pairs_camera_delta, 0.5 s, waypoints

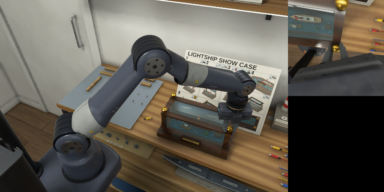R 334 127 941, 6 75 66, 100 0 -9, 24. Base. Camera 877, -6 -75 -66

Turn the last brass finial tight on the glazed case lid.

position x=-1 y=+0 z=-1 rotation rx=+4.2 ry=+50.2 rz=+44.0 grip=-24 | base forward=+0 left=+0 turn_left=+0.0
